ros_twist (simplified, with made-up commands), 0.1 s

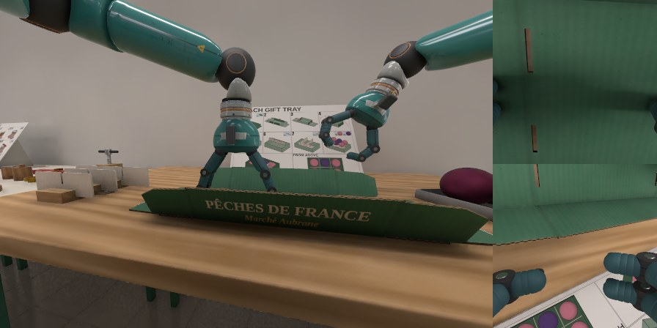R 619 -111 98, -2 53 -85, -3 85 53, 43, tips 0 -31 129, 12 30 131, -12 30 130. L 487 108 16, 1 0 -100, 1 -100 0, 126, tips 0 75 146, 12 -74 147, -12 -74 146. Base. Camera 178 20 117, 97 21 -12, 21 -98 0

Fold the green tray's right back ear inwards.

right_twist: {linear: {x: -0.079, y: -0.029, z: -0.111}, angular: {x: 0.00, y: 0.00, z: -0.04}}
right_gripper: {position: 0.044}
right_thumb: {thumb_x: 0.000, thumb_y: 0.000, thumb_z: 0.000}
right_index: {index_x: 0.000, index_y: 0.000, index_z: 0.000}
right_middle: {middle_x: 0.000, middle_y: 0.000, middle_z: 0.000}
left_twist: {linear: {x: 0.000, y: 0.000, z: -0.005}, angular: {x: 0.00, y: 0.00, z: 0.00}}
left_gripper: {position: 0.117}
left_thumb: {thumb_x: 0.000, thumb_y: 0.000, thumb_z: 0.000}
left_index: {index_x: 0.000, index_y: 0.000, index_z: 0.000}
left_middle: {middle_x: 0.000, middle_y: 0.000, middle_z: 0.000}
cmd_vel: {linear: {x: 0.000, y: 0.000}, angular: {z: 0.00}}
